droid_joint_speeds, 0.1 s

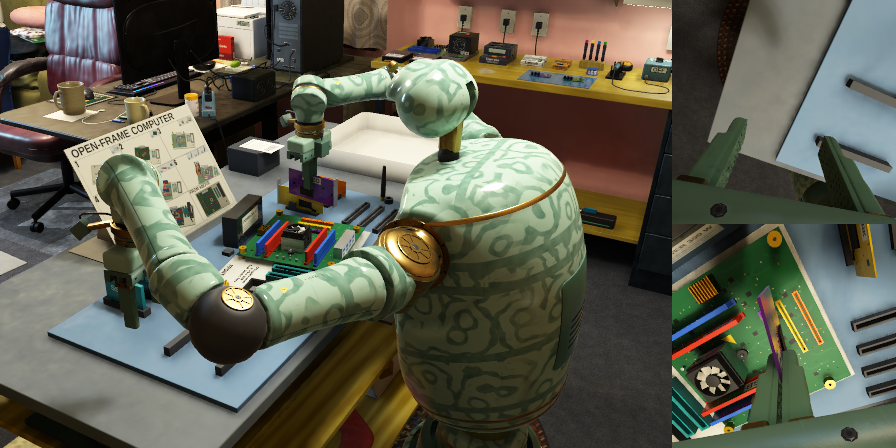R joints 130 42 -106 102 -106 107 -151, 510 -203 973, 1 -1 -100, -11 -99 1, 1. L joints 134 76 -99 106 -128 135 -10, 442 421 1003, 0 0 -100, 17 -99 0, 63. Torso joints 197. Base. Camera -240 1085 1595, 42 -80 -44, -88 -47 2

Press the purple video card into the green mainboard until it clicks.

[-0.35, -0.03, -0.05, 0.20, -0.13, -0.40, -0.23, 1.00, -0.01, -0.01, 0.00, -0.02, 0.00, -0.01, 0.00, 0.42, 0.000, 0.000, 0.000, 0.00]
